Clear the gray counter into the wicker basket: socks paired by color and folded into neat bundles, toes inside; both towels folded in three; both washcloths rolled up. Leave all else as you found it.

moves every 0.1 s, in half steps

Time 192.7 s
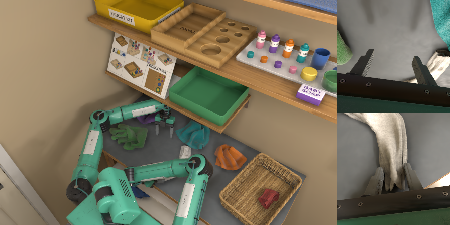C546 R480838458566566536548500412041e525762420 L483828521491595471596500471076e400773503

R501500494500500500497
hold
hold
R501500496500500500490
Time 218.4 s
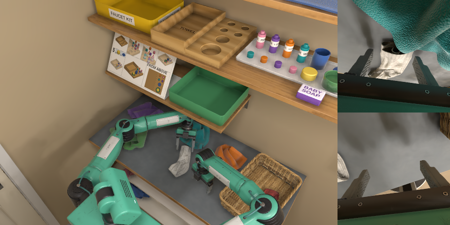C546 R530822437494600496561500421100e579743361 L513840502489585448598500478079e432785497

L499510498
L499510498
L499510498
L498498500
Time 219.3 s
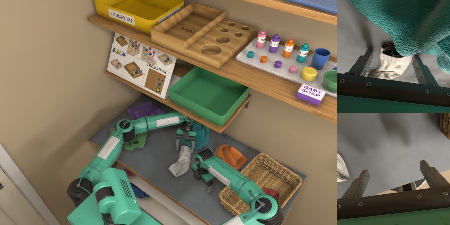C546 R530822437494600496561500421100e579743361 L513841502489585448598500479079e432785497

hold
hold
L499500498
hold
L499502498
hold
L499500498500500500461
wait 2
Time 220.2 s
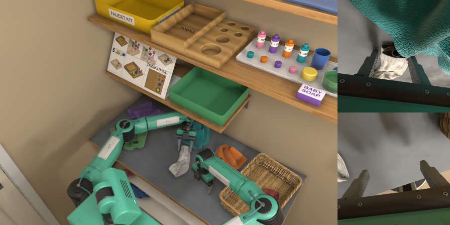C546 R530822437494600496561500421100e579743361 L513841502488585448598501479059e432785497

hold
hold
hold
L499500498500500500490
L499500498500500500490
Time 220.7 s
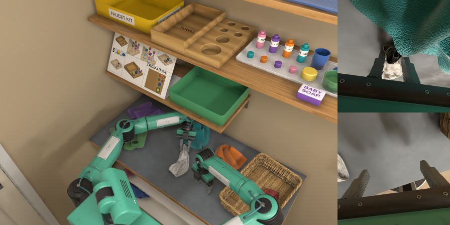C546 R530822437495600496561500421100e579743361 L512841502488585448598501479030e432785497

L500500498500500498490
L499500498500500498490
L499500498500500500490
L499500498500500500490
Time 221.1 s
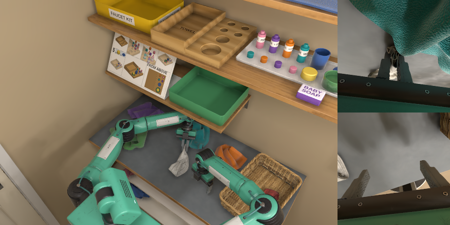C546 R530822437495600496561500421100e579743361 L512841502488585448598500479012e432785497

L499500498500500500494
L499502498500500500494
L499500498
hold
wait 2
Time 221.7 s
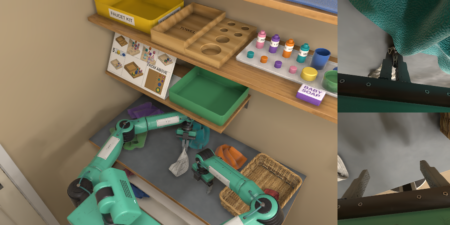C546 R530822437494600496561500421100e579743361 L513841502488585448598500479008e432785497

L499490498507502498500
L497484495511504497500
L497476495516504496500
L498472493518506494500
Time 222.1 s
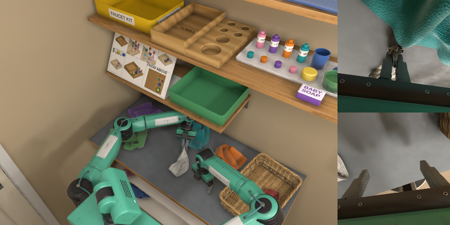C546 R530822437494600496561500421100e579743361 L512839502489588455597500476008e429782498

L496470491522508493500
L494472490524508494500
L495474488524508494500
L495476486525508492500
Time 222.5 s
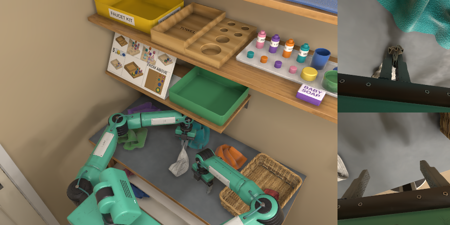C546 R530822437494600496561500421100e579743361 L512833500491595472596500470008e424776499

L494480484525510492500
L492482482525510492500
L492482482525508490500
L493482480523508489500
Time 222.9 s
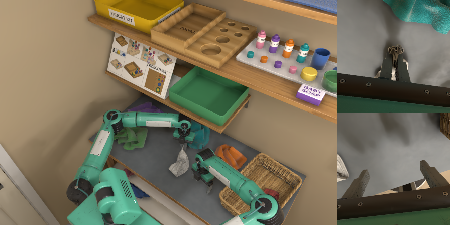C546 R530822437494600496561500421100e579743361 L510829496498600493593500463008e419770500

L493482480523508489500
L493484478525510490500
L491486477525510490500e486474499
L492488475523508489500
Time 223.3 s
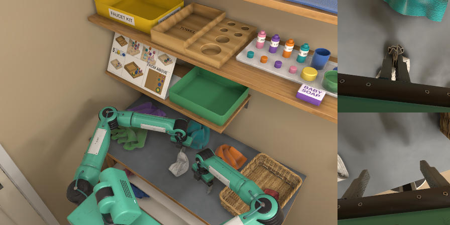C546 R530822437494600496561500421100e579743362 L509826492505599510590500457008e414764500

L491488477524508487500
L491494477524508487500
L493496478524508487500
L493500478522510487500
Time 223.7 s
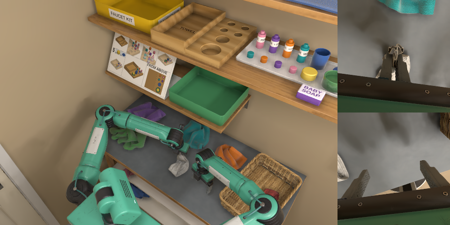C546 R530822437494600496561500421100e579743362 L508824486517594529587499451007e411761500

L491504477522510487500
L493508478524508487500
L493508478524508487500
L493510478522508485500
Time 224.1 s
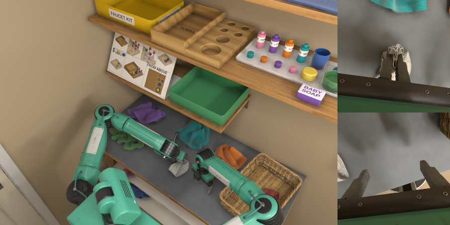C546 R530822437494600496561500421100e579743362 L507826482527587541584500446007e410760500

L493510480522508485500
L492510482522510485500
L494510482522510485500
L494512482520508484500
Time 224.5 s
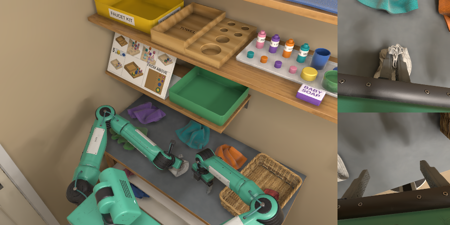C546 R530822437494600496561500421100e579743362 L505829478541573554579500439007e410762501

L496510483518508486500
L495510486516506487500
L497508489513504489500
L496508491510504492500e508506500
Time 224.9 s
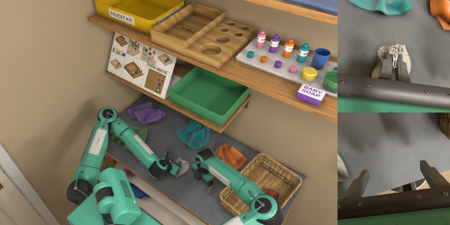C546 R530822437494600496561500421100e579743362 L505831475549564559577499436007e411766501

hold
L499500498502502499500
hold
hold
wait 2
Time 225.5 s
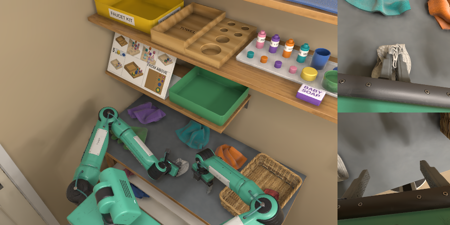C546 R530822437494600496561500421100e579743362 L504832475552561560576500435007e412766501

hold
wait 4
L492496492500500500503
L485494484500500500530
L484494482
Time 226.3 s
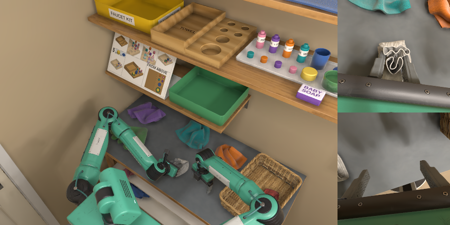C546 R530822437494600496561500421100e579743362 L503831473551561560576500435031e412765501

L486494482500500502524
L488490483494500507500
L489484485487500511509
L490472489482500516500
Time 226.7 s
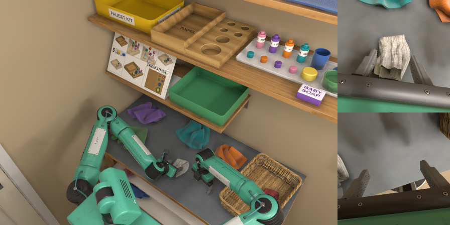C546 R530822437494600496561500421100e579743362 L500829470547568556576500435064e411763501

L492464492476500521506
L492470492476500521500
L491480494479498519500
L488488505482498516500
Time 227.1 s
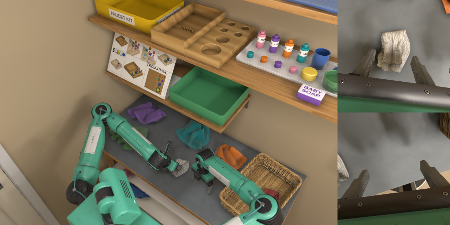C546 R530822437494600496561500421100e579743362 L499823469536583543577501436070e407757500

L481492518483498512500
L472494530485498511500
L463496540487498511500
L456496553484498513500
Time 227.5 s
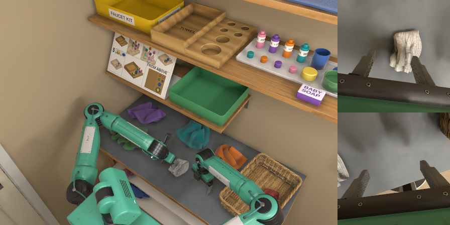C546 R530822437494600496561500421100e579743362 L493822475528589535577500437070e397758501

L451496562485498511500e428510500
L445498573487498511500e426512498
L439496580486496513500e427514496
L438496583487496511500e434516494
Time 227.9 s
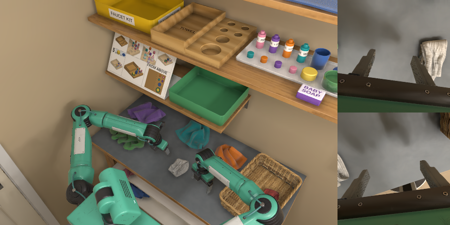C546 R530822437495600496561500421100e579744362 L479822493518595524579500439070e381760500

L440498584487498509500e438518493
L447500573489498510500e456512493
L456498559492498508500
L478498532
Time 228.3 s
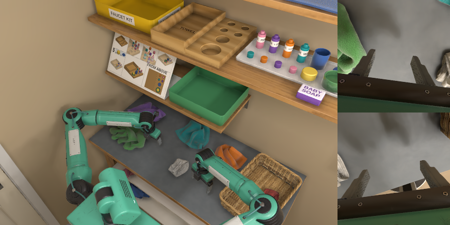C546 R530822437495600496561500421100e579744362 L469822508513598516580500439070e369763498

L494498507
hold
hold
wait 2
L500498498
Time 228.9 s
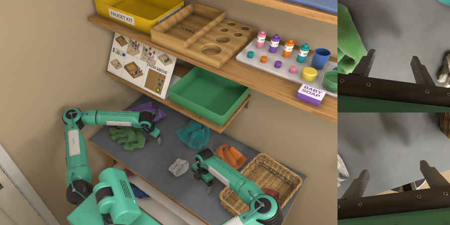C546 R530822437495600496561500421100e579744362 L469822509512598516580500439070e369763498

L502498499
hold
hold
hold
R491498510500498500500
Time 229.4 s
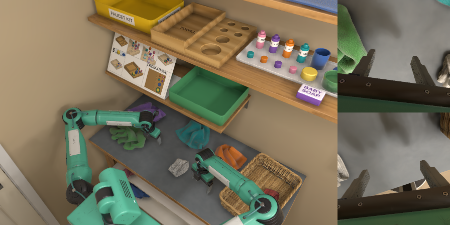C546 R530822437495600496561500421100e579744362 L469822509512598517580500439070e369763498

R483498527502496499504
R476500539502494499500
R472500547503492497503
R469500550503492497500
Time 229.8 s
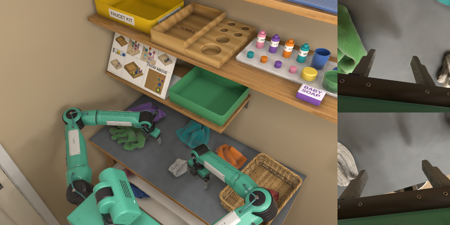C546 R525822445496600497565500424107e575744370 L469822509512598517580500440070e369763498

R467498549502494499500e467500556
R465498549502492499500e466498553
R465498549503492497503
R465502549503492497500
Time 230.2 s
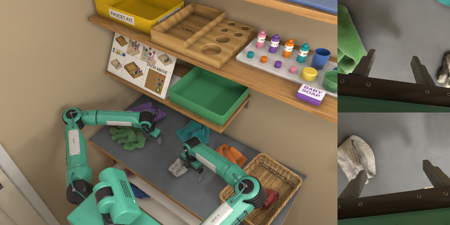C546 R518822457498600498569500428110e568744382 L469822509512598517580500439070e369763498

R463504550502492499500
R460506554502492499500
R458512553502492499500
R464518545502492499500e462518546
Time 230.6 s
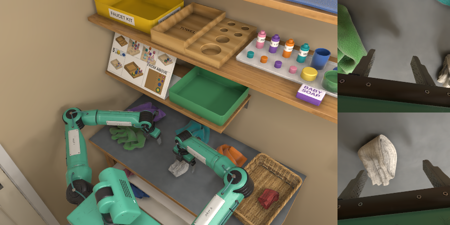C546 R509824469500600499573499432110e559747394 L469822509512598517580500440070e369763498

R474522531502492499500e471516534
R486534515e486522523
R495544503502498500500e499526514
R500544498 L501498496
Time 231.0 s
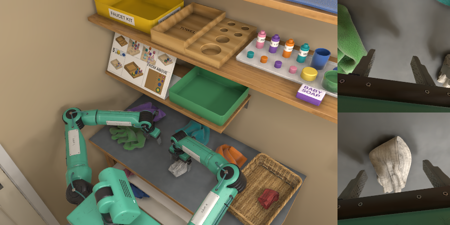C546 R505832474500600500576500435110e555751399 L469822509512598517580500439070e369763498

R499540498
R499522498
R500506498
hold
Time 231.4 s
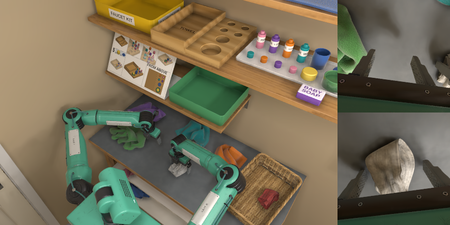C546 R505838474500600500576500435110e555754401 L469822509512598517580500439070e369763498

R501498496
hold
R500502498
R500506498
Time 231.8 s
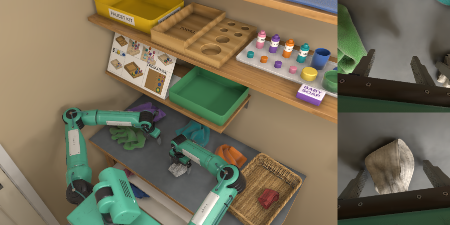C546 R505838474500600500576500435110e555754401 L469822509512598517580500439070e369763498

R500508498
R501508496
R501508496
R500510498
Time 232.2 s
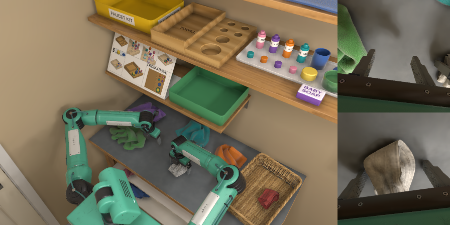C546 R505840474500600500576500435110e555755401 L469822509512598517580500439070e369763498

R500498498
hold
hold
hold
